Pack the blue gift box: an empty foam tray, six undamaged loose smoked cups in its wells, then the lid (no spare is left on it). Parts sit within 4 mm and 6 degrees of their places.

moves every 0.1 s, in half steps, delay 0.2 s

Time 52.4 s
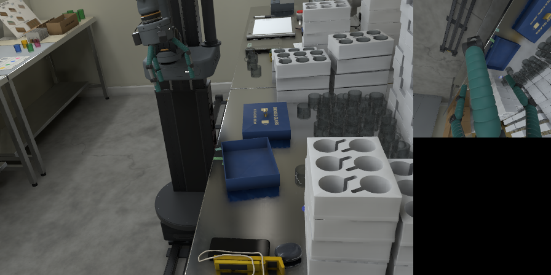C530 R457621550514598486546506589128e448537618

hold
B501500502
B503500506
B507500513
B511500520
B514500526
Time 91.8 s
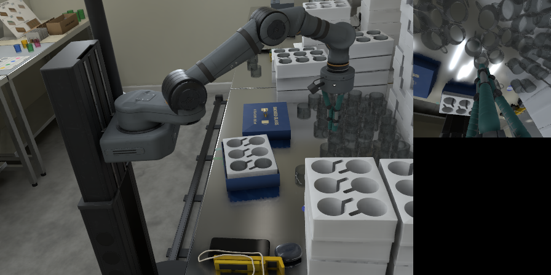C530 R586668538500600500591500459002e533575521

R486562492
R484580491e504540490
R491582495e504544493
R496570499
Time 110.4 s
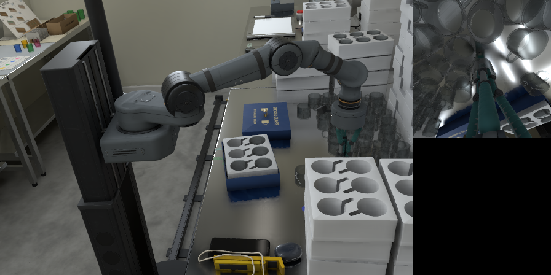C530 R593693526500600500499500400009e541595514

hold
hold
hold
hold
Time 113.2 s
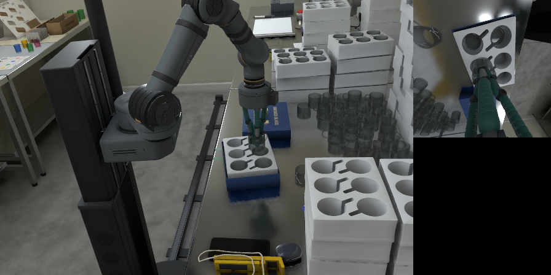C530 R518672533497600495413495451018e490554511

R452506505485510513500
R468502503492506509500
R482500502
hold
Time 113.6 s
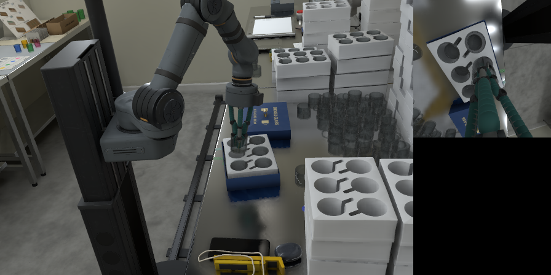C530 R507673534488598485410483459018e490555517

hold
R500500500
hold
hold
hold
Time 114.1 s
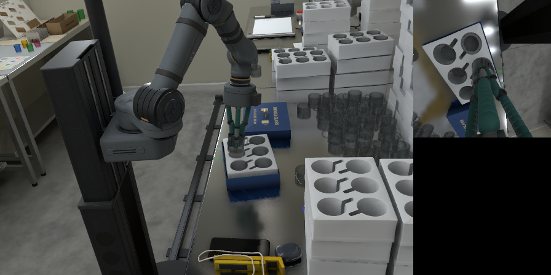C530 R506673534487598484410481459018e490555518

R503512503497502500500
R505524507497504500500
R506522508
R505512507
R503506503501500499500
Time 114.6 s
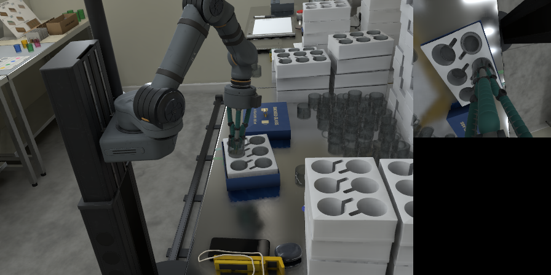C530 R506676535486598483410481461018e492557521

R500506500503500497500
R499508499510500493500
R497508497516500485500
R497506494518500484500
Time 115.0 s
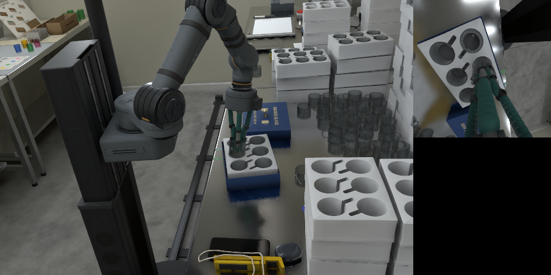C530 R507678536487598484410482461018e492559521

R497510494518500487500
R498524496512500492500
R499536499506500497500
R499538499501500499500
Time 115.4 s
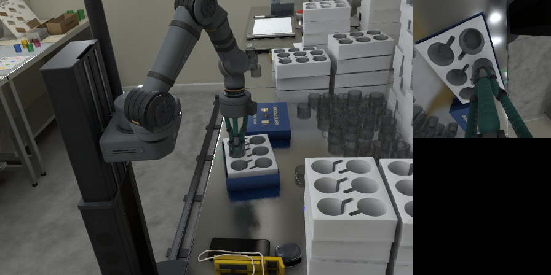C530 R506680535498600497409497460018e486556515

R500534500500500500490
R500522500500500500490
R500510500500500500491
R500502500500500500494
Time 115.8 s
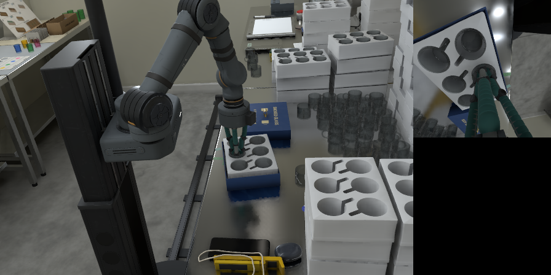C530 R506688535500600499409500460015e488561517

R500500500500500500494
R500500500500500500493
hold
hold
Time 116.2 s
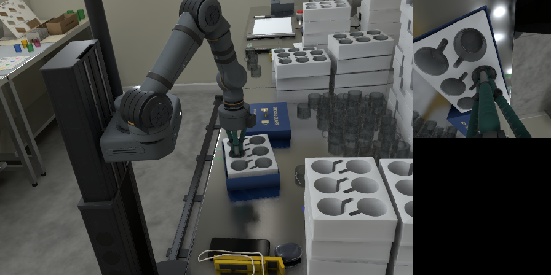C530 R506689535500600499409500460002e489562518

hold
R500482500500502500500
R500462500
R500440500500504500500
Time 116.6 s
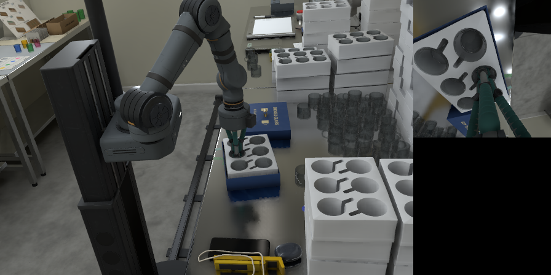C530 R506689535500600499408500460002e488561517

R504430501500506500500
R523442502500506500500
R543464504500506500500
R571482508499506501500
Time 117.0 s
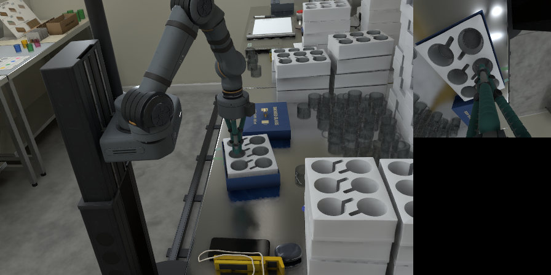C530 R507676535501600500407501463002e483552511

R591492510499506501500
R601496511500506500500
R602496510501508499500
R600494510500508497500e554528506
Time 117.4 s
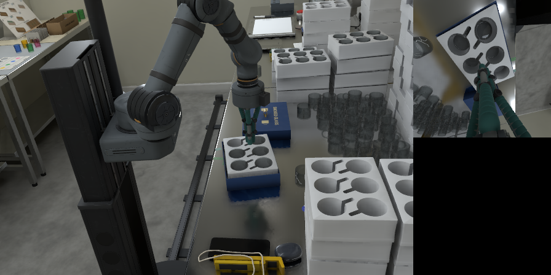C530 R520672536499600500406499467002e491554511

R598494511500508497500e554534509
R601496511500510497500
R600496510500510497500
R600496510500508497500
